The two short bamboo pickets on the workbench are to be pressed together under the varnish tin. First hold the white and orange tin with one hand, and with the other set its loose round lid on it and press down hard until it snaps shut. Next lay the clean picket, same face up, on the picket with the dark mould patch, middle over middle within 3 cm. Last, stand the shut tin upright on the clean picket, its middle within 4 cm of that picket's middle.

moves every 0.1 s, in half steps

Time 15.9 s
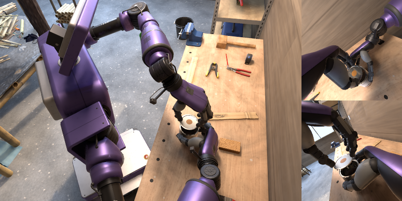C551 R534751393447550569579500561096t527519718i537639719m507643719r478642713l452656691e470686230 L534724391500600500405500531073t525469718i537372720m507367720r478378713l452374691e470645519

Rt502530497i499483499r501495499
hold
L497498497
hold
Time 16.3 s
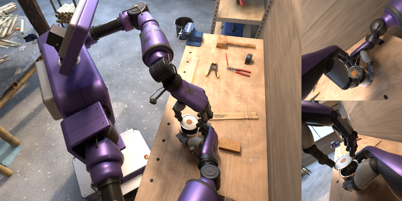C551 R534751393447550569579500561096t527519718i537639720m507643719r478641713l452656691e470686230 L534724391500600500405500531073t525469718i537372720m507367720r478378713l452374691e470645519

hold
hold
L499520496
L500542494
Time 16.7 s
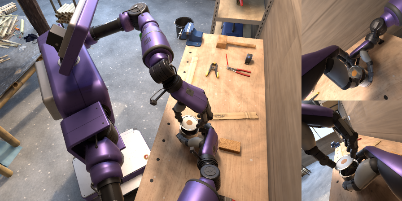C551 R534751393447550569579500561096t527519718i537639720m507643719r478641713l452656691e470686230 L534727391500600500405500531073t525469718i537372720m507367720r478378713l452374691e470646519

R497498500 L500548494
L500536497499500499500
L496522499
R497496500499500499500 L494522500e503518511
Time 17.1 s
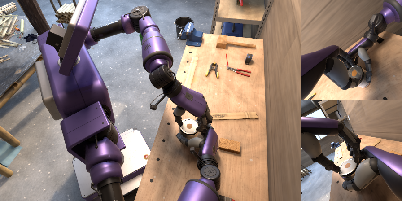C551 R534751393447548570580500561096t527519718i537639720m507643719r478641712l452656691e470686230 L535733390502600499405502531073t525469718i537372720m507367720r478378713l452374691e471651519

L497528500
L496532501
L496538501
L496542501
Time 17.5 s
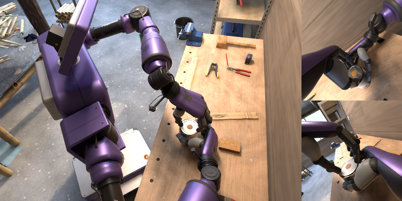C551 R534751393446547570580501560096t526519718i536639720m507643719r479642712l452656691e471686230 L535734390504600499405504531073t525469718i537372720m507367720r478378713l452374691e471651519

Ri499484498m501492499r500496500 L496542501
L496542501
L496542501
hold
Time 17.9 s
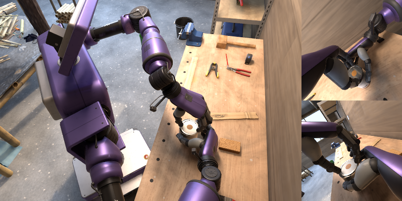C551 R534751393446546570580502560096t526519718i536639720m508643719r478642712l452656691e471686230 L535735390503600499405503530073t525469718i537372720m507367720r478378713l452374691e471651519

hold
L496528501
L496516501
L496508501
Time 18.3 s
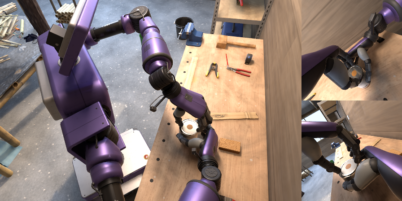C551 R534751393446546570580502561096t526519718i536639720m508643719r478642712l452656691e471686230 L535734390503600499405503530073t525469718i537372720m507367720r478378713l452374691e471651519

L496502501
L496498501501500507500
L497498500
hold
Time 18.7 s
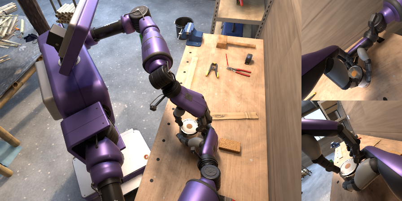C551 R534751393447548569580501561096t527519718i536639720m507643719r478642712l452656691e471686230 L535733390502600499405502530072t525469718i537373720m507367720r478378713l452374691e471651519

L497500500
L497500500
hold
hold
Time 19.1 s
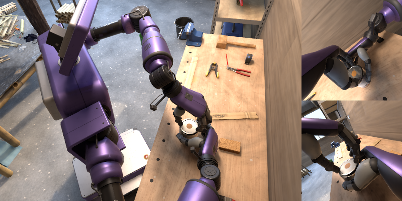C551 R534751393447549569580501561096t527519718i536639720m507643719r478642712l452656691e471686230 L534733390501600499405501530072t525469718i537373720m507367720r478378713l452374691e471651519

L500488500501498504500
L499476501503496506500
R496496499499506496500 L499476504501488504500e499492496
R496496501500514497500 L498482507500480503500e499492493
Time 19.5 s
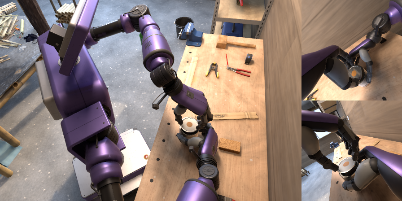C551 R534751393450550571581500558096t527519718i536639720m507643719r478642712l452656691e469685230 L535730391498600500403498523072t525468718i537373720m507367720r478378713l452374691e471648517

R493494504500522497500 L497488511500476500500e499492493
R493494507499528499500 L497488511501474499500e500496486
R491496508500528500500 L498488510501476499500e502502487
R490500507500524500500 L498490507503482500500e500498489
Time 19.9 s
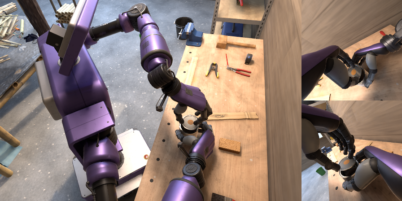C551 R534751396466550579592500540096t527519718i536639720m507643719r478642712l452656691e461682227 L535727393499600499400499504060t526461717i536389717m506359722r478378713l452374691e470645514

R494500506500516500500 L499494504503486500500e502504493
R496498504501510501500 L499496504503490500500
R496498501
R497500497500498500500
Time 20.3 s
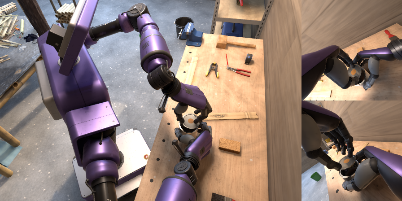C551 R534751397472550582595500532096t527519718i536639720m507643719r478642712l452656691e461675227 L535727394498600500400498498060t527460717i536389716m506359722r478378713l452374691e470643511

R499498496
hold
L496498499
L490506498
